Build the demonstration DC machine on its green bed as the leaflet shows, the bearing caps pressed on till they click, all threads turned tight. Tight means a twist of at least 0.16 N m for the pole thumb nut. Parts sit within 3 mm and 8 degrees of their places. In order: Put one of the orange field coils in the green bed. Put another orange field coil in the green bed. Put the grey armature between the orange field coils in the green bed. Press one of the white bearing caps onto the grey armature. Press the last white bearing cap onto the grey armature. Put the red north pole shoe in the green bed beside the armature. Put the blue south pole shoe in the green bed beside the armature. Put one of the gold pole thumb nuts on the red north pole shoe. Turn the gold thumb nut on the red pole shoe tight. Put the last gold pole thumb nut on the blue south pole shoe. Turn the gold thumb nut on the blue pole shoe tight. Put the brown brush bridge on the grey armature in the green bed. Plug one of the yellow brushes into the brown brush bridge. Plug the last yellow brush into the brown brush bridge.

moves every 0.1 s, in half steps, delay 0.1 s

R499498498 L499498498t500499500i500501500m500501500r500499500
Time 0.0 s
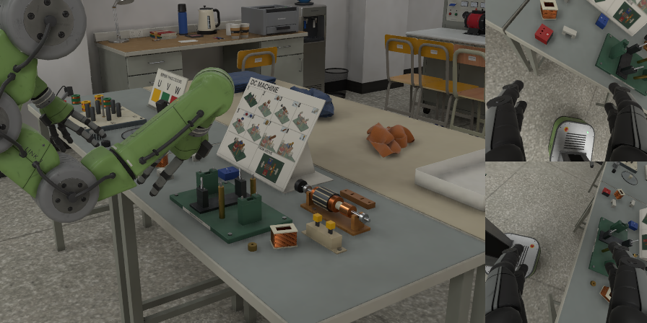C520 R461605542461575553558476578126t518426647i518574647m482574647r482426647e425587470 L384623645547585526579473446126t518574647i518426647m482426647r482574647e357594556

R509500496500498494500t500506500i500494500m500494500r500506500 L507500498501496504500t500494500i500506500m500506500r500494500
R524500494500492485500t500512500i500489500m500489500r500511500 L516500500503492513500t500488500i500512500m500512500r500488500
R535500491497484472500t500511500i500489500m500489500r500511500 L529504501506486524500t500489500i500512500m500512500r500488500
R540502490494476459500t500509499i500490499m500490499r500511499 L537506501510480534500t500491500i500511500m500511500r500489500
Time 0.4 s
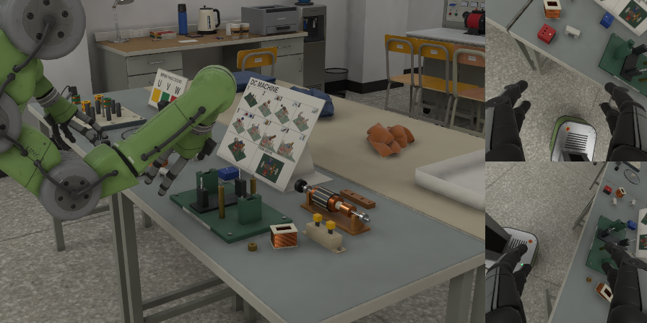C520 R466605541467580550550470581111t518437647i518564647m482564647r482436647e427585471 L387624646536588530585482450110t518563647i518437647m482437647r482563647e358594555

R541504492492470450500t500506500i500489500m500489500r500511500 L537506499510480532500t500494500i500511500m500511500r500489500
R542504490489464446500t500505500i500489500m500489500r500511500 L529506499510484525500t500495500i500511500m500511500r500489500
R544506491485460445500t500506500i500488500m500488500r500512500 L516504500508490517500t500495500i500511500m500511500r500489500
R546506491484456448500t500507500i500490500m500490500r500510500 L504502499t500493500i500510500m500510500r500490500
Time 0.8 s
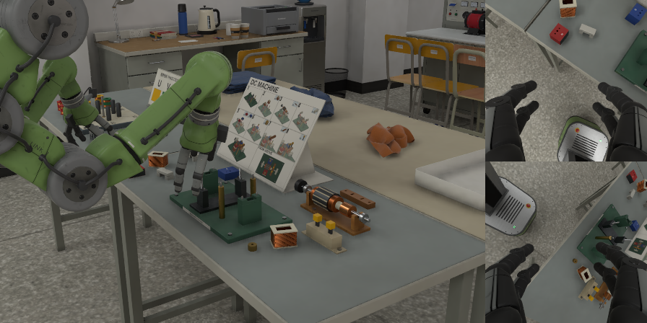C520 R475607539486591539518464591094t518443647i518553647m482553647r482448647e428583472 L393625647515591538592502460093t518557647i518448647m482448647r482552647e361595554

R550508490485452455500t500508500i500496500m500496500r500504500 Lt500492500i500504500m500504500r500496500
R554510489488446460500t500508500i500496500m500496500r500503500 L498500500500500500500t500491500i500504500m500504500r500496500
R559510488491442465500t500497500r500502500 Lt500502500
R561510487490440468500t500504500i500485499m500485499r500515499 Lt500496500i500515499m500515499r500485499
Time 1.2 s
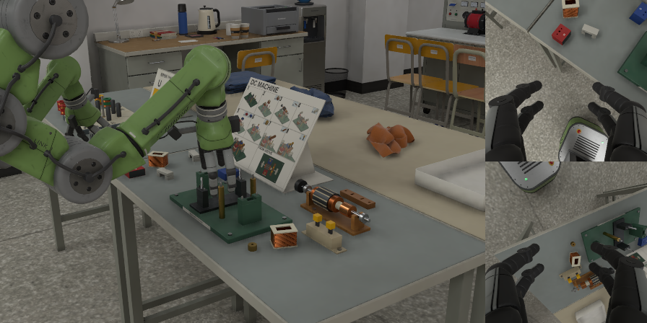C520 R489609537506596528465476591077t518452647i518545647m482545647r482455647e431580475 L393626647513591539592503461076t518548647i518455647m482455647r482545647e361595554

R562510485490438468500t500501500i500499500m500499500r500501500 Lt500500499i500501500m500501500r500499500
R562510485491438469500t500506500 Lt500498500i500499500m500499500r500501500
R559510486490440468500e513494505 Lt500497500i500493500m500493500r500507500
R557508486488440466500e510498502
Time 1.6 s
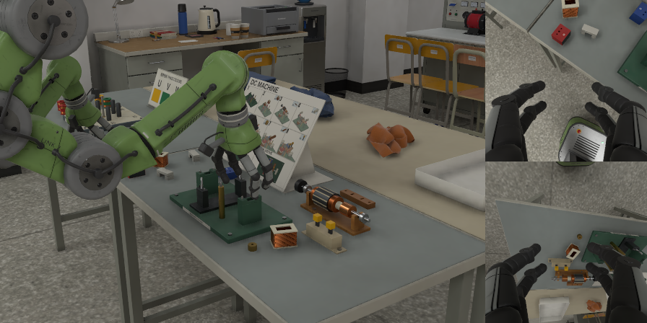C520 R503612534515596525424495565072t518455647i518543647m482543647r482457647e434579477 L394626647514591539592503461073t518547647i518458647m482458647r482542647e361595554

R555508487487444464500e506504501 Li500498500m500498500r500502500
R553510487485448463500e502508499 L499498498
R546510489486460467500e499506498
R539514492488474476500
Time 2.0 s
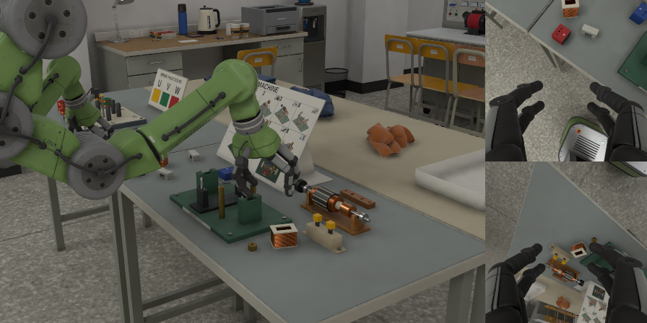C520 R515614532530592524407522531072t518456647i518543647m482543647r482456647e435580477 L393625647514591539592503461072t518544647i518456647m482456647r482544647e361595554

R527512492491486485500
hold
R500498498500500498500
hold
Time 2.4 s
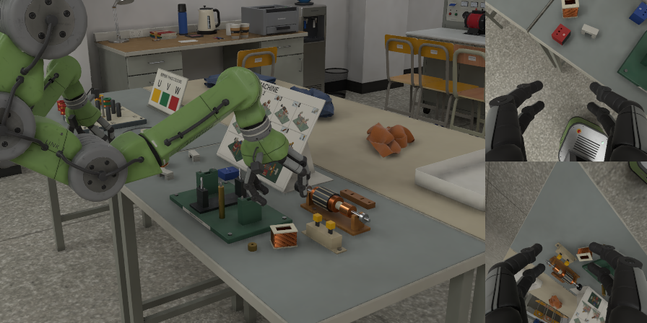C520 R519616532534591523407529524072t518456647i518543647m482543647r482456647e436581477 L393625647514591539592503461072t518544647i518456647m482456647r482544647e361595554

hold
hold
hold
R497498497 L499498498
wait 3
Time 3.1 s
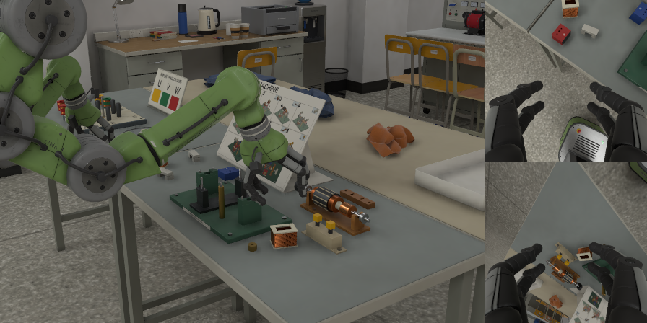C520 R519615531535591523407529524072t518456647i518543647m482543647r482456647e435581477 L393625647514591539592503461072t518544647i518456647m482456647r482544647e361595553

L499498498 B503501500
B510505500
L500500500 B520511500
B529516500
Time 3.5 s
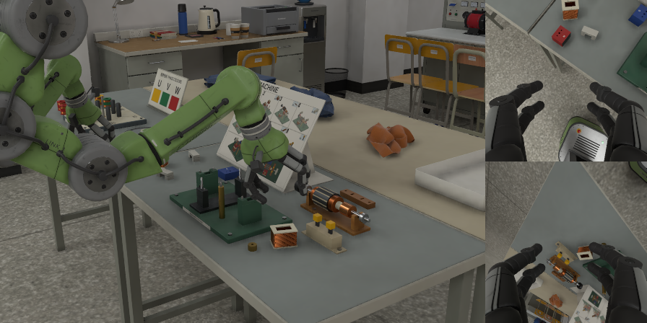C520 R520615534535591523407529524072t518456647i518543647m482543647r482456647e437581481 L395624650514591540592503461072t518544647i518456647m482456647r482544647e363595558

B537520500
B544524500
B550527500
B553528500
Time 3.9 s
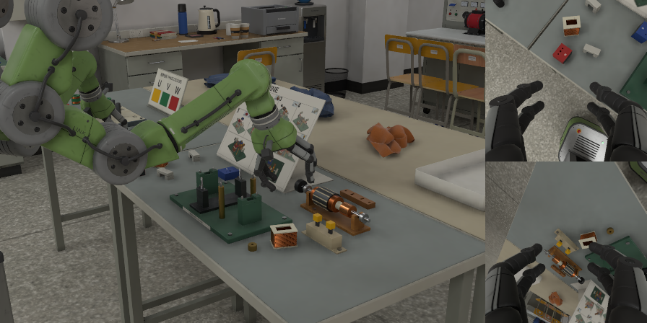C520 R527615556535591523407529524072t518456647i518543647m482543647r482456647e444581501 L401625671514591539592503461072t518544647i518456647m482456647r482544647e369595578

B553529500
B552528500
B549527500
B545524500
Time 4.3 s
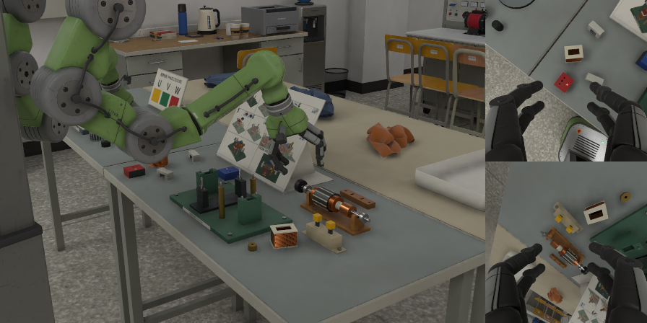C520 R535616581534591522407529524072t518456647i518543647m482543647r482456647e452581526 L410626696513591539592503461072t518544647i518456647m482456647r482544647e377595603

B539521500
B531516500
B522512500
B513507500
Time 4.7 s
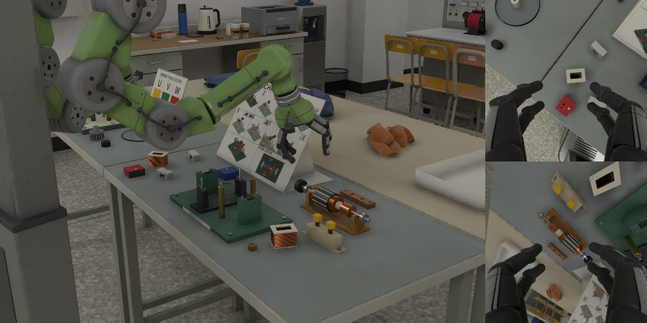C520 R540616596535591522407529524072t518456647i518543647m482543647r482456647e456581539 L415626711513591539592503461072t518544647i518456647m482456647r482544647e382595616

hold
hold
hold
hold
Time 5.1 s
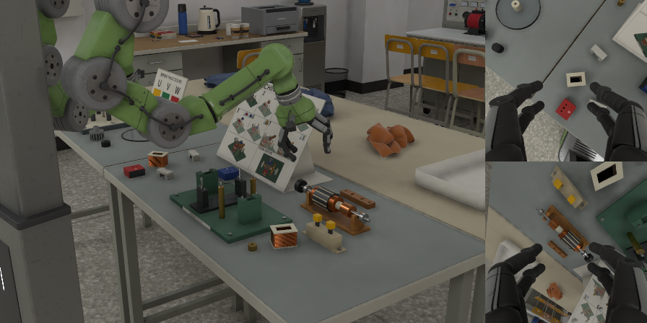C520 R540615597535591523407529524072t518456647i518543647m482543647r482456647e457581542 L415625712514591539592503461072t518544647i518456647m482456647r482544647e383595619

hold
hold
hold
hold
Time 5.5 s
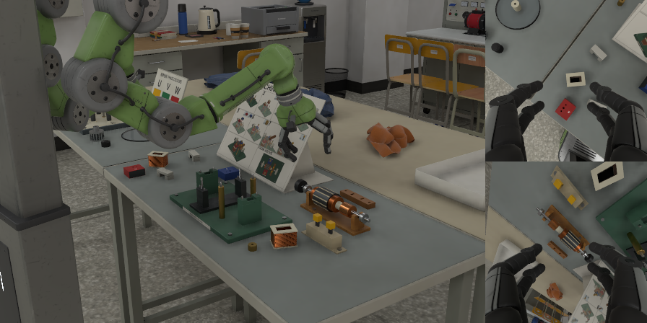C520 R541616598534591522407529524072t518456647i518543647m482543647r482456647e457581543 L415626713513591539592503461072t518544647i518456647m482456647r482544647e383595619

hold
hold
R499502498 L499500498
R500514500e502514500 L500514500e501514502
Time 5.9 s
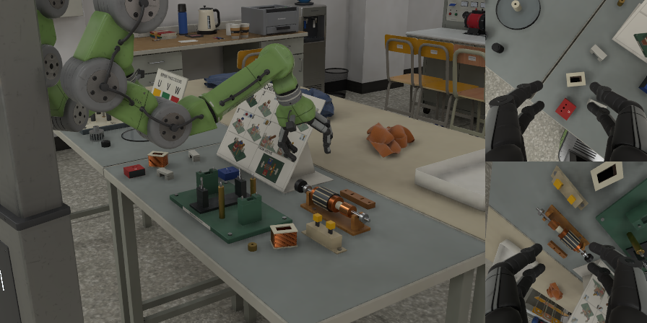C520 R540616597535591523407529524072t518456647i518543647m482543647r482456647e457581543 L415625712514591539592503461072t518544647i518456647m482456647r482544647e383595619

R500530500e502532500 L500530500e501532502
R500544500e500544500 L500544500e500542500
R499548498e498544500 L500548498e499544498
R499548498e498544500 L499548498e499544498
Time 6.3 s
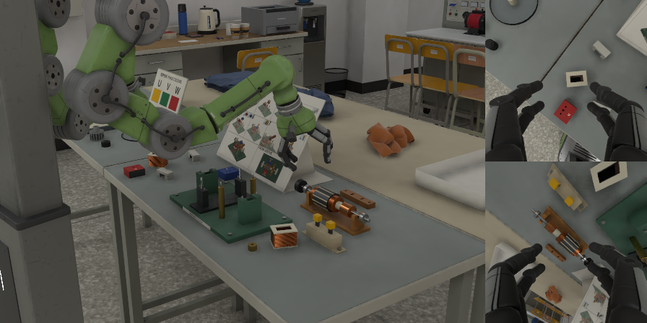C520 R541625597535591522407529524072t518456647i518543647m482543647r482456647e457589542 L415635713513591539592503461072t518544647i518456647m482456647r482544647e383603619

R499544498e500544500 L499542498e500542500
R499534498e502540500 L499532498e501540502
R498518500e503528503 L499518498e501530504
R498504500
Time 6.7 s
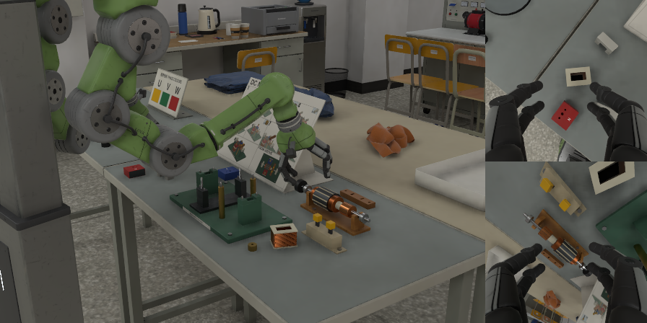C520 R541632597534591523407529524072t518456647i518543647m482543647r482456647e457597543 L415642712514591539592503461072t518544647i518456647m482456647r482544647e383611619

hold
hold
hold
L500500498
L512502501500496500500
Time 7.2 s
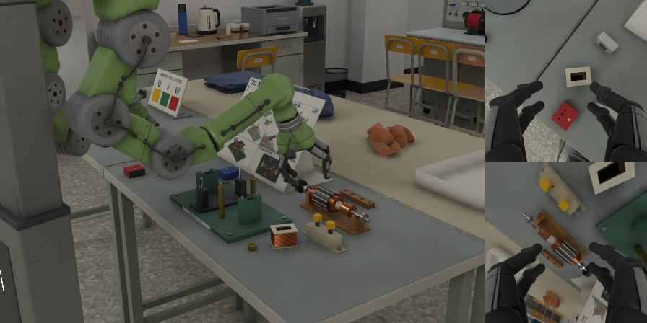C520 R540632597535591523407529524072t518456647i518543647m482543647r482456647e457597543 L415642712514591539592503461072t518544647i518456647m482456647r482544647e383611619

L524506502499494498500
L532516502499490498500
L535524501499488498500
L527524501499488498500
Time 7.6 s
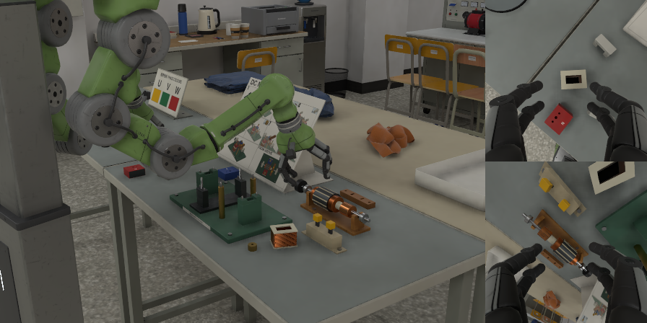C520 R541632597535591523407529524072t518456647i518543647m482543647r482456647e457597543 L421645713512591539594502466072t518544647i518456647m482456647r482544647e385611621

L512524501499492498500
L504512501
hold
hold
